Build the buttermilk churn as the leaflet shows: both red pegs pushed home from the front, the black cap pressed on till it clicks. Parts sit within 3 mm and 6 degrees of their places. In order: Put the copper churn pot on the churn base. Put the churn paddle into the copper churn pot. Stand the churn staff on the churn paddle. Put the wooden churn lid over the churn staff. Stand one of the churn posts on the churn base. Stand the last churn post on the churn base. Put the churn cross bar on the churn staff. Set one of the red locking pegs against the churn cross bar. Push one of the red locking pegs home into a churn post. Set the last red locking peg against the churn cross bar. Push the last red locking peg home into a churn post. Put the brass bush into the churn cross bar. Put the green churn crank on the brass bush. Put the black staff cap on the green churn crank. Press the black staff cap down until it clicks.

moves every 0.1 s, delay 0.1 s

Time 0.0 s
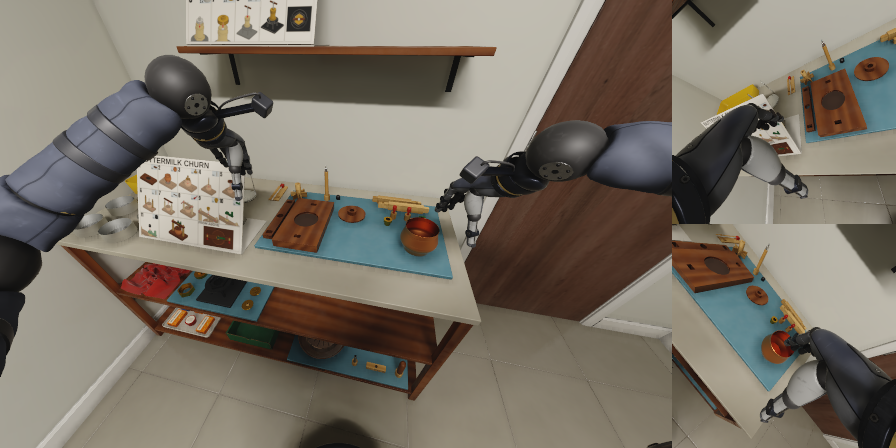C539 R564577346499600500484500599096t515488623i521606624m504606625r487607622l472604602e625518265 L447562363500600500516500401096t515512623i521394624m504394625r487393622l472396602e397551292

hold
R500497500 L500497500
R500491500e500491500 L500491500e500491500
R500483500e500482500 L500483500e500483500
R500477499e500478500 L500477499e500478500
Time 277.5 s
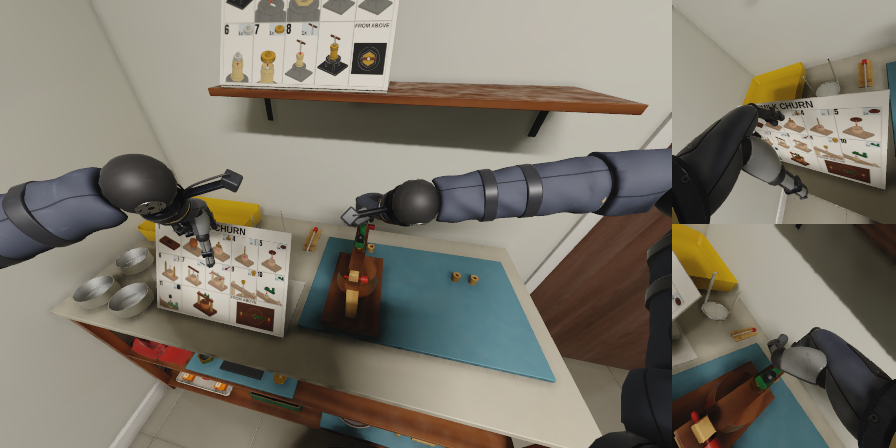C539 R517592358493598521469478592000t541568588i516564628m505550597r488551600l469555596e604531305 L433584337500600500542500409096t515513623i524394624m506394625r490460566l479461559e376549270

Rt492491497i500495499m500499493
Rt497498497l501500494
R500501500t499499498r500500499l500500496
R500504500t498499498
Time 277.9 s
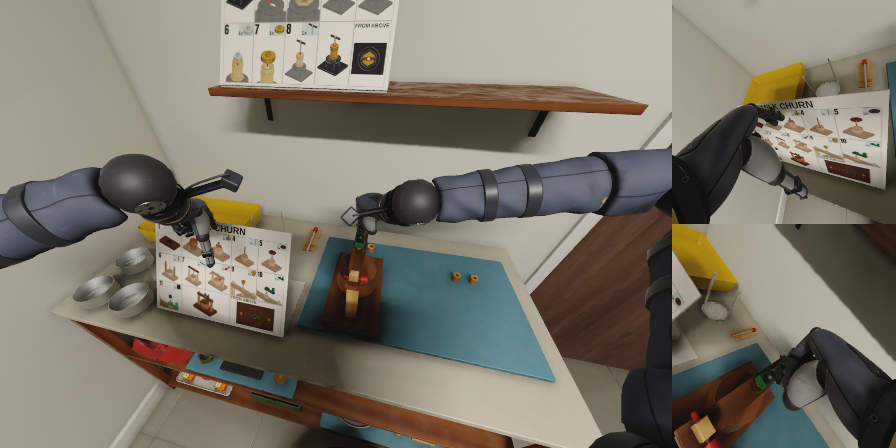C539 R517592358493598521469478592000t523545582i517548625m506543575r490540567l478538563e604531305 L433584337500600500542500409096t515513623i524394624m506394625r490460566l479461559e376549270

R500506501t498499499
R500506501
R500506501
R500507500
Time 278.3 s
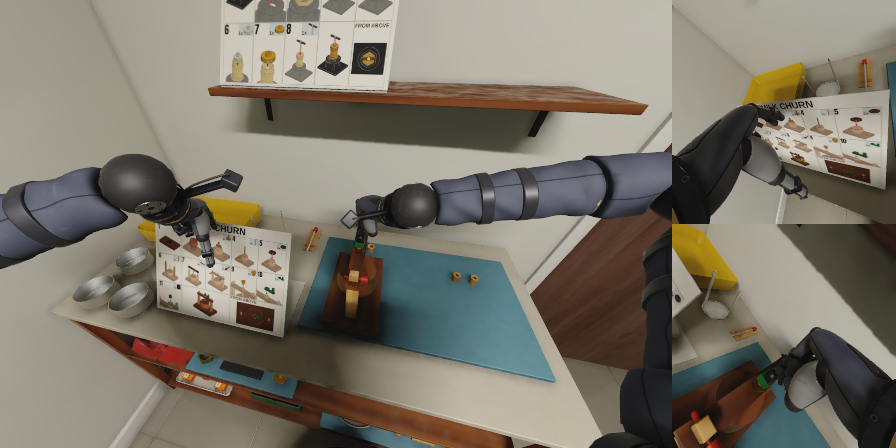C539 R517594359493598521469478592000t521544580i517548624m506543574r490540566l478538560e604532306 L433584337500600500542500409096t515513623i524394624m506394625r490460566l479461559e376549270

R500508499
R500510498i500501500
R501513499
R501516499499500499500i499502501
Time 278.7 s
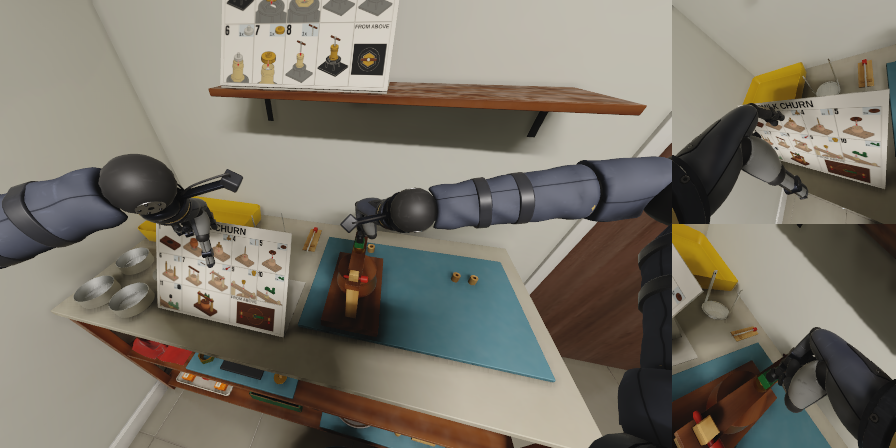C539 R516596359492597522469477592000t521544580i517548624m506543574r490540566l478538560e604533307 L433584337500600500542500409096t515513623i524394624m506394625r490460566l479461559e376549270

R502517499i499503501
hold
Ri500498499
hold
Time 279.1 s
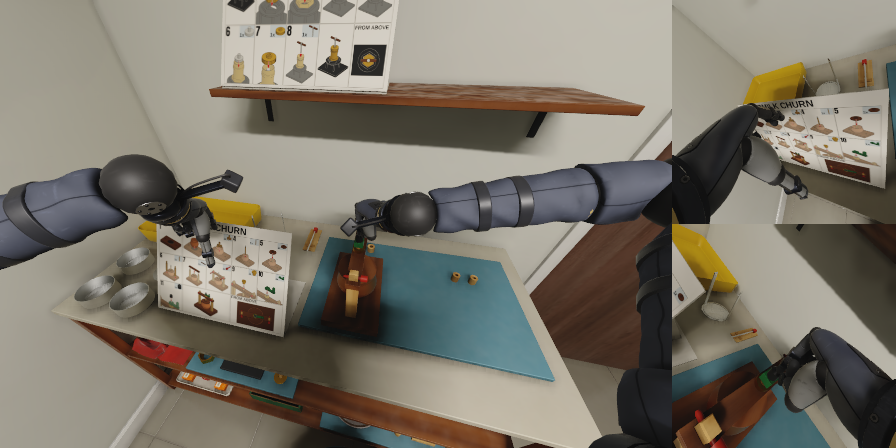C539 R516596359492597524469475592000t521544580i517552626m506543574r490540566l478538560e604534308 L433584337500600500542500409096t515513623i524394624m506394625r490460566l479461559e376549271

Ri501496499
Ri501496499
Ri501496499
R502514501i500496498
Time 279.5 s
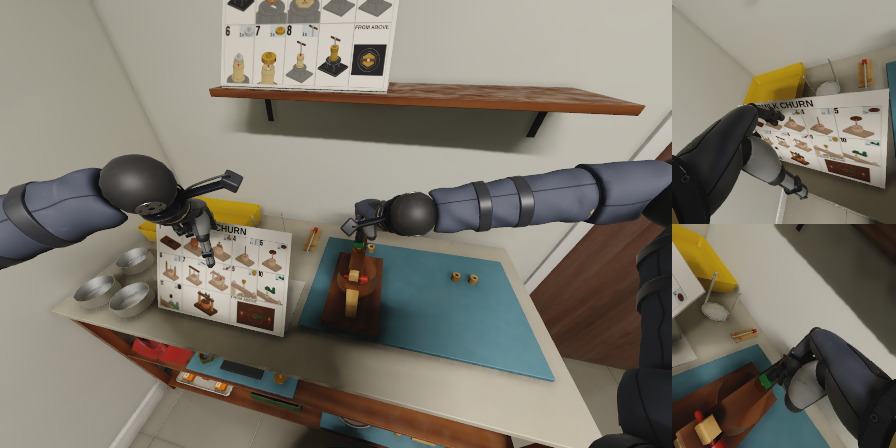C539 R516596359492597524469475592000t521544580i517550625m506543574r490540566l478538560e604534308 L433584337500600500542500409096t515513623i524394624m506394625r490460566l479461559e376549271

R502508501i500496498
R502503501
R502498500i499500500e497494499
R501493499i500501500e498491498
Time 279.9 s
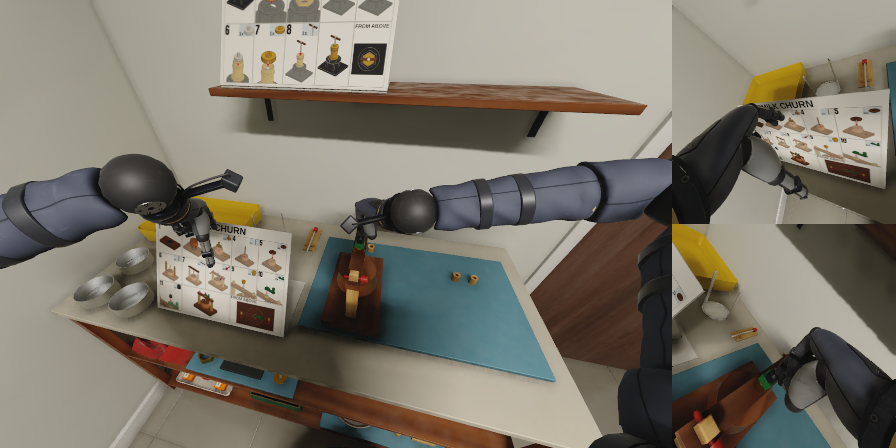C539 R516595359492597522469476592000t521544580i518546623m506543574r490540566l478538560e605533307 L433584337500600500542500409096t515513623i524394624m506394625r490460566l479461559e376549270

R500489500i500499500
R500490500i500500501
R500495500i500501501
R500499500
